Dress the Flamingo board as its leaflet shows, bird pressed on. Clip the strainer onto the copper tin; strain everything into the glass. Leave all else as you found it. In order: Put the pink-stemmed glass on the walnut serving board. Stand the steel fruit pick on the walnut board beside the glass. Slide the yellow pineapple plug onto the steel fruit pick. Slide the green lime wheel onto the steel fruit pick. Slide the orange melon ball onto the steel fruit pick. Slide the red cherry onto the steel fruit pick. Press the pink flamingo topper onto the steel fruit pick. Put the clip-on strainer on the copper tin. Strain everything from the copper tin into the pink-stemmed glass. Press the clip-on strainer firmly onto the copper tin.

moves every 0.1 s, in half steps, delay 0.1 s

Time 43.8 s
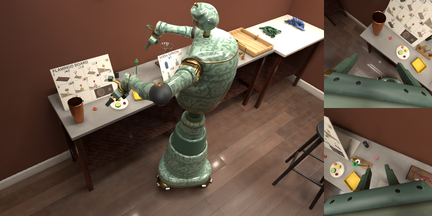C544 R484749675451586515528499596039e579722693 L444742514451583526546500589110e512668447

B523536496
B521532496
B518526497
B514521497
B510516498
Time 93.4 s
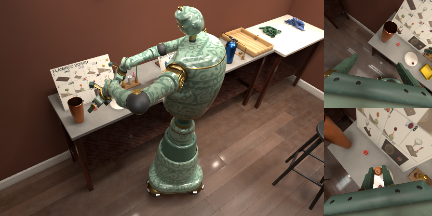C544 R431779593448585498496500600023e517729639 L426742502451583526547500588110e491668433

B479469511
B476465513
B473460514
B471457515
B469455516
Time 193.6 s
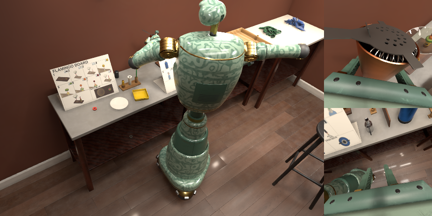C544 R668765654473587543585500553034e721684579 L493766710479563575587546485085e471737605

hold
hold
hold
hold
hold
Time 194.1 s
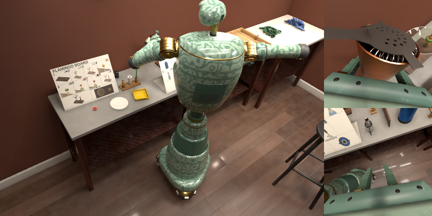C544 R668765654473587543585500553034e721684579 L493766710479563575587546485085e471737605

hold
hold
hold
hold
hold
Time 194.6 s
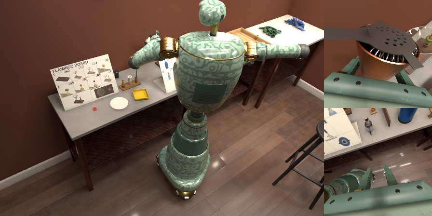C544 R668765654473587543585500553034e721684579 L493766710479563575587546485085e471737605

hold
hold
hold
hold
hold
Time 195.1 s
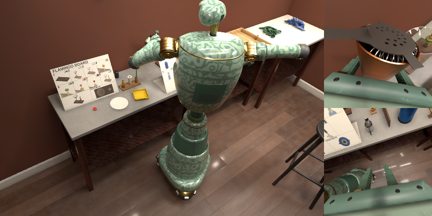C544 R668765654473587543585500553034e721684579 L493766710479563575587546485085e471737605

hold
hold
hold
hold
hold
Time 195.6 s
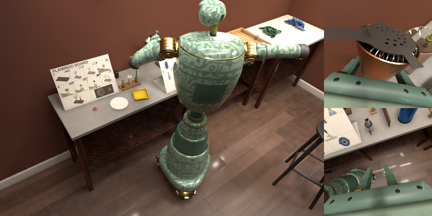C544 R668765654473587543585500553034e721684579 L493766710479563575587546485085e471737605

hold
hold
hold
hold
hold
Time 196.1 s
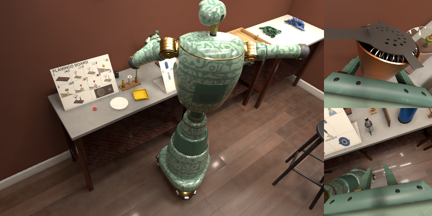C544 R668765654473587543585500553034e721684579 L493766710479563575587546485085e471737605

hold
hold
hold
hold
hold
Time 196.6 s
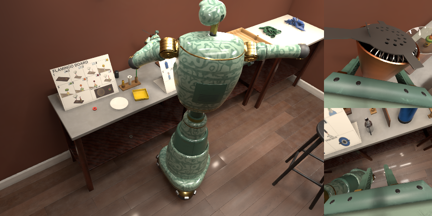C544 R668765654473587543585500553034e721684579 L493766710479563575587546485085e471737605

hold
hold
hold
hold
hold
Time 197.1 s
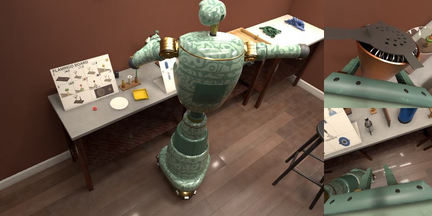C544 R668765654473587543585500553034e721684579 L493766710479563575587546485085e471737605

hold
hold
hold
hold
hold
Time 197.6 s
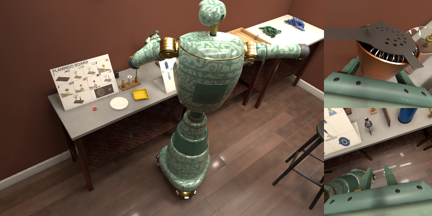C544 R668765654473587543585500553034e721684579 L493766710479563575587546485085e471737605

hold
hold
hold
hold
hold
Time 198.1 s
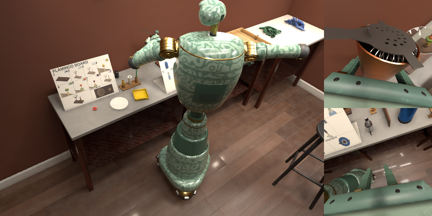C544 R668765654473587543585500553034e721684579 L493766710479563575587546485085e471737605

hold
hold
hold
hold
L502498501496500505500
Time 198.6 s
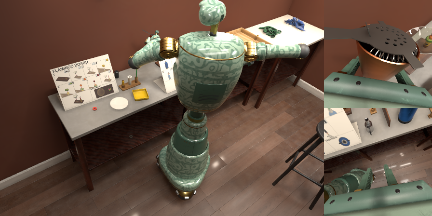C544 R668765654473586543585500553034e721684579 L493766710479563575587546485085e471737605

L506500502491498512500
L512500507488498521500
L517502511484500526500
L519500512482500530500
L521498512480500531500
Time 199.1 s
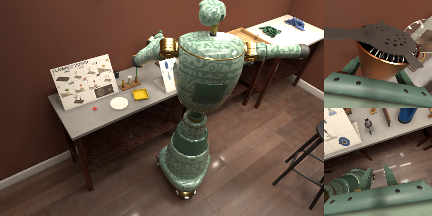C544 R668765654473587543585500553034e721684579 L495767712469566568579557480085e476738611

L523496513482500532500
L521496512482500530500
L518496509484500526500
L514494508485500522500
L511494506488500519500
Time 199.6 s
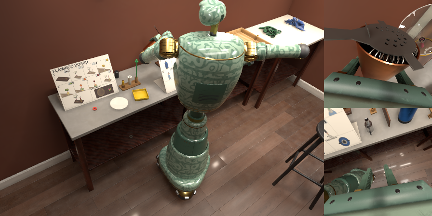C544 R668765654473587543585500553034e721684579 L500767716451566557562572470085e488738622

L509492504489500517500
L507494503491500514500
L507492503494502511500
L504494501496500509500
L504494500497500507500
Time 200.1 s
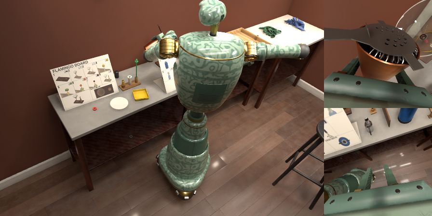C544 R668765654473587543585500553034e721684579 L502766717443564552552577463085e494736627

L503494499496500505500
L501492498497500503500
L501492498499500504500
L503494499498500506500
L502494501498500506500
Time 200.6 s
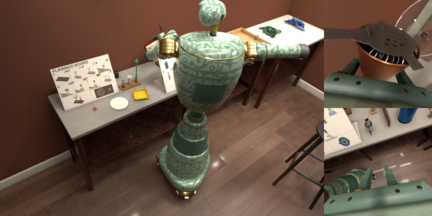C544 R668765654473587543585500553034e721684579 L503765717440562550549578461085e496736628

L502494501499500504500
L501494498499500504500
L501494498498500506500
L503494499496500505500
L502494501497500503500
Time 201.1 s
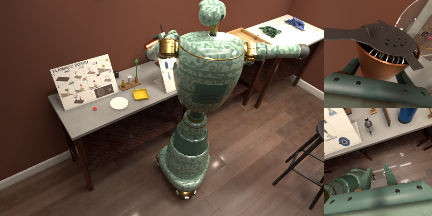C544 R668765654473587543585500553034e721684579 L503764717438561549546579460085e497735629

L502494501499500504500
L501494498499500504500
L503492499498500506500
L503492499498500506500
L503494499498500506500
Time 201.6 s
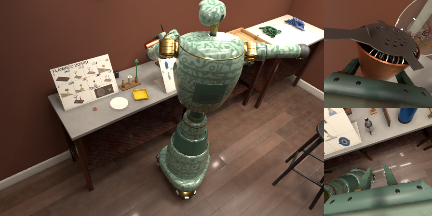C544 R668765654473587543585500553034e721684579 L503763718436560548543580458085e499735630

L502494501
L502494501497500503500
L503494499497500503500
L501494498498500506500
L503494499498500506500
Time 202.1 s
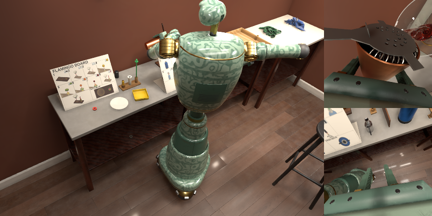C544 R668765654473587543585500553034e721684579 L504762718434559546541580456085e501734631

L503494499
L503494499499500504500
L502494501498500506500
L502494501
L502492501497500503500
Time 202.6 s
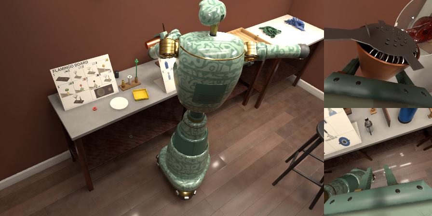C544 R668765654473587543585500553034e721684579 L504762718431557545537581454085e502734632

L503492499497500503500
L503494499498500506500
L503496499498500506500
L502494501498500506500
L502494501496500505500
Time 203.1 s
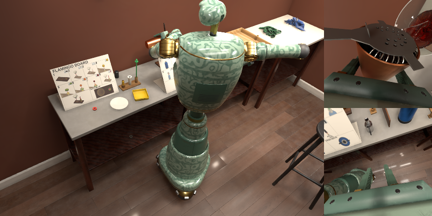C544 R668765654473586543585500553034e721684579 L505761718429556543534581452085e504733633

L503492499496500505500
L504492500495500507500
L504492501497500507500
L504490501496500509500
L506490502495500509500
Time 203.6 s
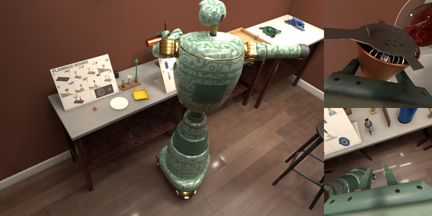C544 R668765654473586543585500553034e721684579 L505759719426553541529581449085e506732635

L506490502494500511500
L506488502494500511500
L506488502493500512500
L506488502491500512500
L507488503491500512500
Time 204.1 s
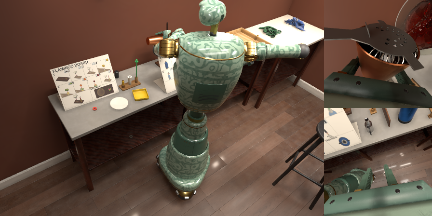C544 R668765654473586543585500553034e721684579 L506757720421548538521580444085e510730637

L507488503494502511500
L506490502494500511500
L506492500495500509500
L506492502497500507500
hold
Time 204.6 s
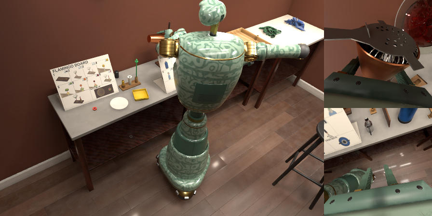C544 R668765654473587543585500553034e721684579 L508755720417543535514578439085e515728639

hold
hold
hold
hold
L501498498
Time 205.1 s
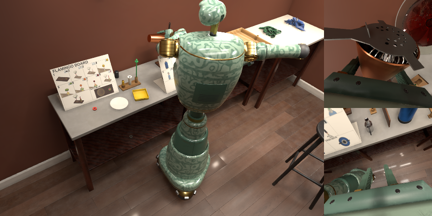C544 R668765654473586543585500553034e721684579 L508755721416542536513578439085e516727640

hold
hold
hold
hold
hold
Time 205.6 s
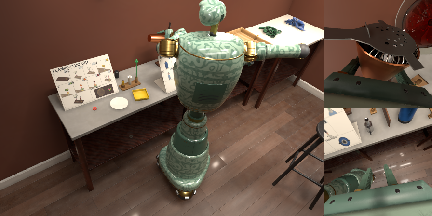C544 R668765654473586543585500553034e721684579 L508755721416542536513578439085e516727639

hold
hold
hold
hold
hold
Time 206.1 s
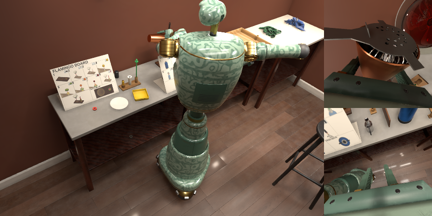C544 R668765654473586543585500553034e721684579 L508755721416542536513578439085e516727639

hold
hold
hold
hold
hold
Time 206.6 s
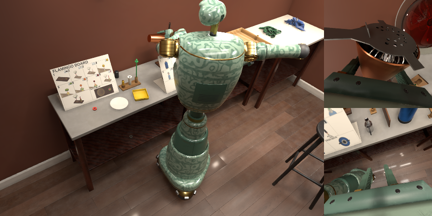C544 R668765654473586543585500553034e721684579 L508755721416542536513578439085e516727639

hold
hold
hold
hold
hold
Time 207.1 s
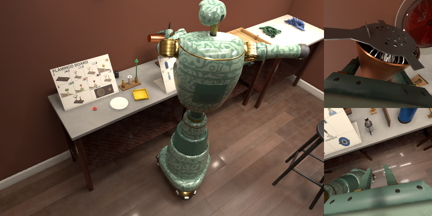C544 R668765654473586543585500553034e721684579 L508755721416542536513578439085e516727639

R498498499 L497502497502500494500
R496498499 L495506496506500489500
L490514492512500481500
R498498499 L485518490516500474500
R498498499 L483520489520500471500
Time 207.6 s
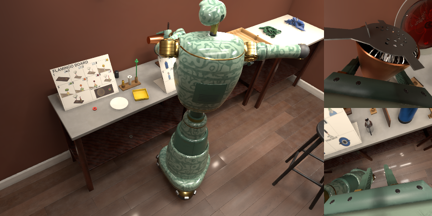C544 R668765654473586543585500553034e721684579 L507757720421548538521580443085e513729638

L483522489520500469500
L485522488520500469500
L486518491521500467500
L486516491521498467500
L486516491520500469500
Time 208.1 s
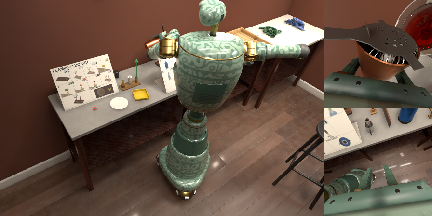C544 R667764654473586543585500553034e721684580 L503763717437561548544579458085e500735631

L486514491520500469500
L486512491520500469500
L485508488520500469500
L485508488520500469500
L483504489521500467500
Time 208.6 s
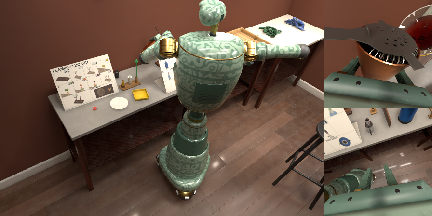C544 R667764654473586543585500553034e721684580 L500767715455566560566570472085e487737622

L481502488520500469500e458504454
L482498487520500469500e460504453
L484494485518500468500
L486480482516500474500
L487464478514500480500
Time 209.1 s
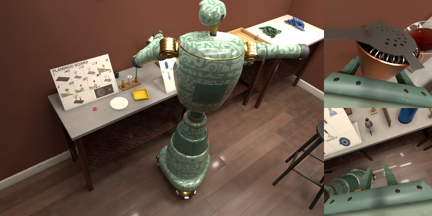C544 R667765654473586543585500553034e721684580 L495767712474565571584552483085e476738610

L494436470
L501410464
L506394462500500500500
L505394463
L505402465
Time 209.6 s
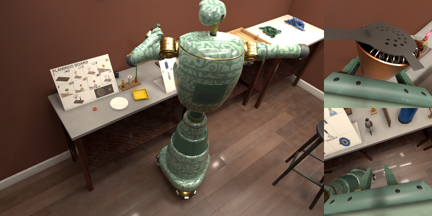C544 R667764654473586543585500553034e721684580 L495747704479563575587546485085e467733605

L505412470e491478514
L504436478e496486511
L503458486e499492508
L500478494
hold
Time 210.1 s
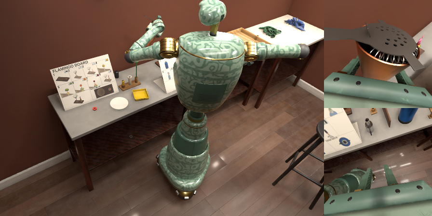C544 R667764654473586543585500553034e721684580 L495731698479563574587546485085e465728607

hold
hold
hold
hold
hold
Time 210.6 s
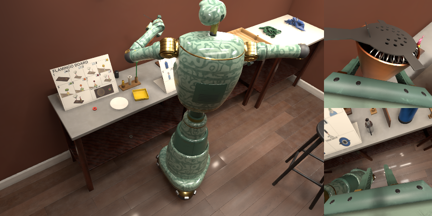C544 R667764654473586543585500553034e721684580 L495730698479563574587546485085e465727607

R503500499
hold
hold
R501498498
hold
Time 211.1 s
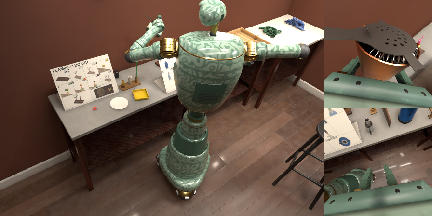C544 R668765654473586543585500553034e721684579 L495730698479563574587546485085e465727607

hold
hold
B499501500
B496506502
B492512504
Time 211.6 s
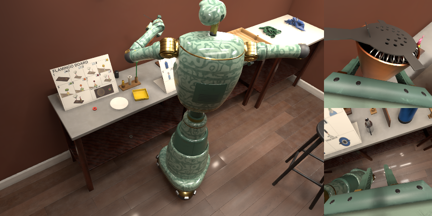C544 R668765654473587542585500553034e721684579 L495730698479564574587546485085e465727607

B488518506
B484524508
B481530510
B478533511
B476536512
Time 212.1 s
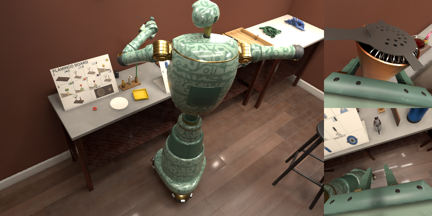C544 R654764648472586542583500555034e711684575 L480730687477563574588547488085e454727597

B474539513
B473541513
B473541513
B473541513
B474539513
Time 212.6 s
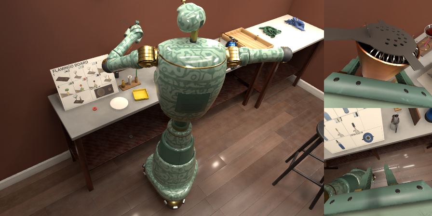C544 R630764637470586540581500559034e691684567 L455730667473563572588546492085e433727577

B476535511
B478532510
B482528509
B486522508
B489517506
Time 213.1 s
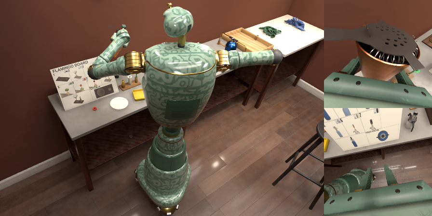C544 R611764626469586539578500562034e673684559 L434730650471563572588546495085e415727559

B493510503
B497505501
B498505501
B496510503
B493516505
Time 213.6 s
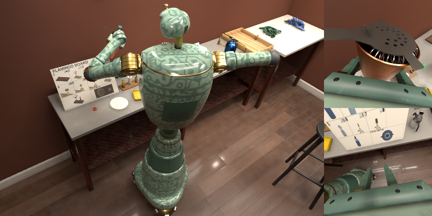C544 R606765624468586539578500563034e668684556 L430730646470564571588547496085e410727553

B490523507
B488529508
B486534510
B484538511
B482542512
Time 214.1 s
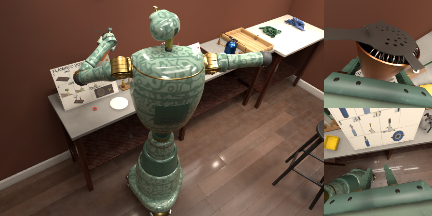C544 R590765618467586538576500565034e656684553 L413730635468563570589547499085e398727543

B482544513
B481545514
R500500500 B481545513
B481544513
B482542512
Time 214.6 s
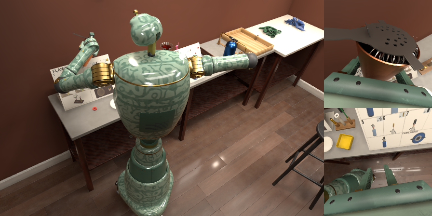C544 R564764607466587536573500568034e634684545 L387730616465563569589546503085e377727523

B484538511
B486534510
B488529509
B491522506
B493516504
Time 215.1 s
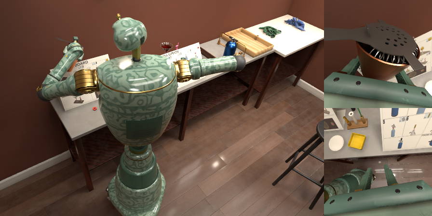C544 R545764598464587535570500571034e616684538 L367730600462563567588546506085e360727506

B496509503
hold
hold
hold
hold
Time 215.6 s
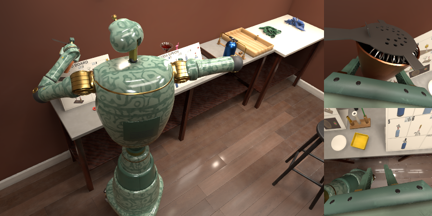C544 R542765596464587535570500572034e611684536 L364730597462564567588546507085e356727502

hold
hold
hold
hold
hold
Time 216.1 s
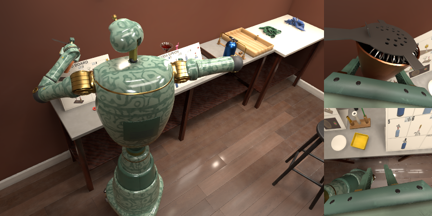C544 R542764596464586535570500572034e611684536 L364730597462563567588546507085e356727502

hold
hold
hold
hold
L502504494503500499500
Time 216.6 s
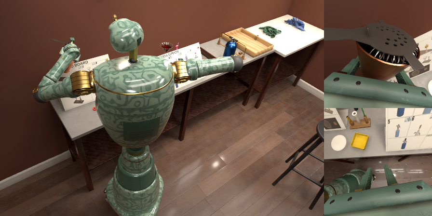C544 R542764596464586535570500572034e611684536 L364730597462563567588546507085e356727502

L505512487503498497500
L507524475506496496500
L510536463511494493500
L514554452514492490500
L518566441515490489500
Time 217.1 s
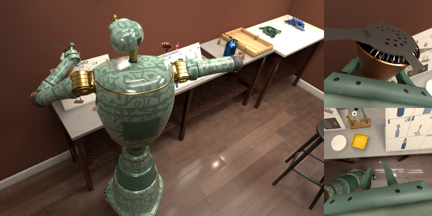C544 R542764596464586535570500572034e611684536 L366737592462561570590542512085e355729495

L520574435518488487500
L522576431518488487500e512514406
L520578431518488486500e518512406
L520578431520488486500e521510410
L520578431519488488500e527510416
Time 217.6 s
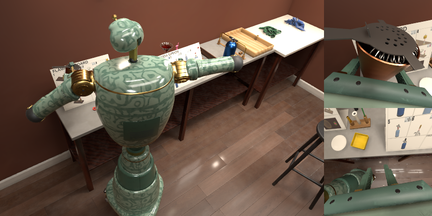C544 R542764596464586535570500572034e611684536 L370757575461553575592528528085e357733472

L520578431519488488500
L517578432520488486500
L517578432520488486500
L517576432518488487500
L518574434517488489500
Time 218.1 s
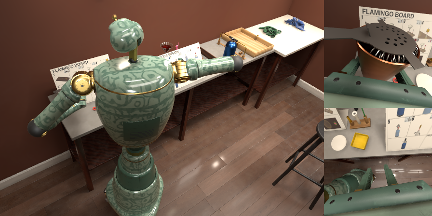C544 R542764596464586535570500572034e611684536 L375778557459544580591510541085e366735451

L513570449514490492500
L509566465508494495500
L504550484505496498500
L502538494
L500526500
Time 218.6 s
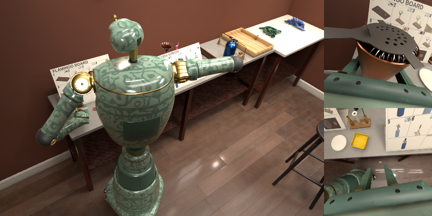C544 R542764596464586535570500572034e611684536 L378794547456539581588500547085e378740442

L500518500
hold
hold
hold
hold
